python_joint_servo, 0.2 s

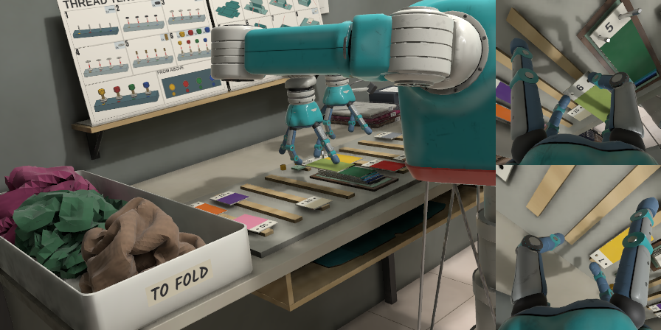R joints 75 54 -74 92 87 -82 -26, 502 -245 71, 0 0 -100, 20 98 0, 57, tips 0 -35 123, 92 0 112, 0 35 123, -96 0 109. L joints 92 28 -85 92 -88 77 -20, 432 24 85, 0 -1 -100, -20 -98 1, 42, tips 0 27 122, 85 0 117, 0 -28 122, -85 0 118. Torso joints 413. Base. Camera -318 1101 456, 63 -73 -27, -77 -62 -13
right.servo_j([1.312, 0.947, -1.296, 1.609, 1.517, -1.434, -0.446])
right.gripper.move(0.057)
right.move_thumb(0.000, -0.035, 0.123)
right.move_index(0.092, 0.000, 0.112)
right.move_middle(0.000, 0.035, 0.123)
right.move_ring(-0.096, 0.000, 0.109)
left.servo_j([1.599, 0.485, -1.483, 1.603, -1.533, 1.352, -0.348])
left.gripper.move(0.042)
left.move_thumb(0.000, 0.027, 0.122)
left.move_index(0.085, 0.000, 0.117)
left.move_middle(0.000, -0.028, 0.122)
left.move_ring(-0.085, 0.000, 0.118)
torso.move(0.413)
base.move(0.000, 0.000, 0.000)

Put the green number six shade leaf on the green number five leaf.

right.servo_j([1.311, 0.947, -1.296, 1.608, 1.517, -1.434, -0.447])
right.move_thumb(0.000, -0.036, 0.123)
right.move_index(0.096, 0.000, 0.108)
left.servo_j([1.651, 0.365, -1.452, 1.467, -1.490, 1.393, -0.359])
left.gripper.move(0.027)
left.move_thumb(0.000, 0.016, 0.118)
left.move_middle(0.000, -0.010, 0.115)
left.move_ring(-0.085, 0.000, 0.117)
